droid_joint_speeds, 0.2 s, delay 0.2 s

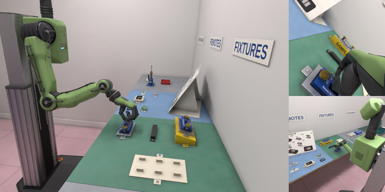R joints 9 11 106 -69 -2, 553 -250 44, 15 -21 -97, 99 2 15, 0, tips 18 38 106, 19 51 108, 6 43 71, -10 40 63. Torso joints 710. Base. Camera 646 -1129 475, -3 95 -31, 100 4 4

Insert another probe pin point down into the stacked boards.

[0.02, -0.04, 0.02, -0.05, -0.27, 0.96, 0.000, -0.015, 0.005, -0.001, 0.029, 0.002, 0.000, 0.000, 0.008, 0.000, 0.000, 0.010, 0.000, 0.000, 0.000, 0.00]
